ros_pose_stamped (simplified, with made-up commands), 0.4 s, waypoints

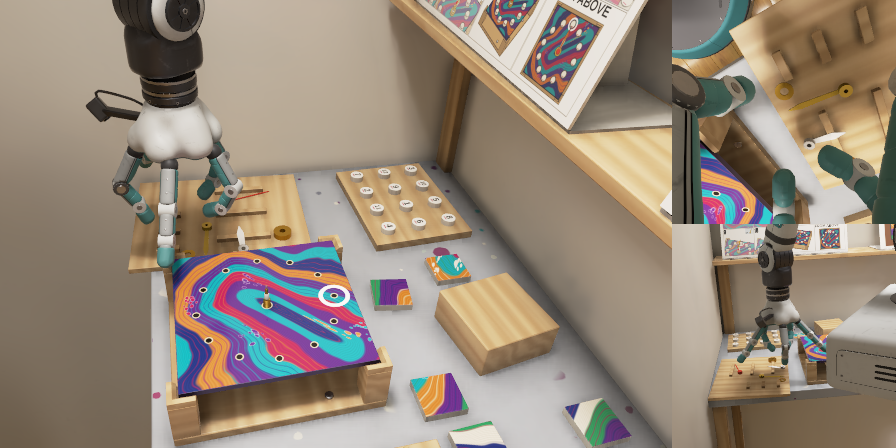R 445 -133 88, 0 0 -100, 65 -76 0, 59, tips 0 -45 146, 110 -36 132, 20 27 136, -20 27 136, -111 -36 131. Base. Camera -54 -497 510, 77 25 -59, 35 -94 5
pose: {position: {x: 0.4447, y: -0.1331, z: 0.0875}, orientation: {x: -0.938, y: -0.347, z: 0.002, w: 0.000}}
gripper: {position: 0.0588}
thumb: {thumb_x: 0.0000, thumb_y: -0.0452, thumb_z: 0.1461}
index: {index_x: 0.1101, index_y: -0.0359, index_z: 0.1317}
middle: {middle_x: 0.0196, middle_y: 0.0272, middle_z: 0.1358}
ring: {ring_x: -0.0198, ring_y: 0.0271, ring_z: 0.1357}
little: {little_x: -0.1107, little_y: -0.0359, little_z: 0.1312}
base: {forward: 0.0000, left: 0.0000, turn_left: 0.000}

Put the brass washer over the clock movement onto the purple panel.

pose: {position: {x: 0.4447, y: -0.1331, z: 0.0815}, orientation: {x: -0.979, y: -0.202, z: 0.003, w: 0.001}}
gripper: {position: 0.0338}
thumb: {thumb_x: 0.0000, thumb_y: -0.0279, thumb_z: 0.1330}
index: {index_x: 0.1123, index_y: -0.0366, index_z: 0.1299}
middle: {middle_x: 0.0132, middle_y: 0.0176, middle_z: 0.1329}
ring: {ring_x: -0.0137, ring_y: 0.0191, ring_z: 0.1327}
little: {little_x: -0.1127, little_y: -0.0371, little_z: 0.1287}
base: {forward: 0.0003, left: -0.0002, turn_left: 0.000}
